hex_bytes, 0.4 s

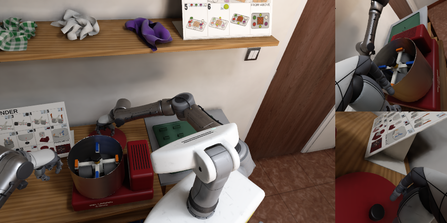R -279 1034 910, 0 100 0, -100 0 9, 33, tips 13 16 134, 16 84 135, 7 47 80, -11 43 71. L -366 787 484, -7 100 6, -62 0 -78, 10, tips 15 -32 134, 16 -70 136, 7 -46 80, -11 -43 71. Base. Camera 1915, 5 67 74, 100 -7 0

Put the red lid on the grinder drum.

86A8008C47E980C7E3BF58118358008007A0800800800800800800800800800800800800800E57800800800800800800800800800800800800800800800
